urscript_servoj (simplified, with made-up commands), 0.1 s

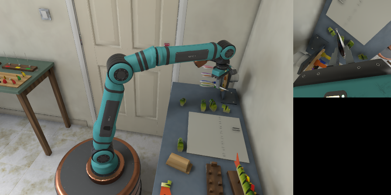R joints -26 10 80 -1 84 -115, 716 313 215, 9 3 -99, -63 -77 -9, 17. Base. Camera 518 -733 875, -18 77 -61, 97 22 0
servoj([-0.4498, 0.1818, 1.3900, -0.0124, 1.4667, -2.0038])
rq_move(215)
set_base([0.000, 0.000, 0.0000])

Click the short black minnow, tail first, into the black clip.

servoj([-0.5593, 0.1892, 1.3100, -0.0071, 1.5189, -2.1136])
rq_move(254)
set_base([0.000, 0.000, -0.0002])
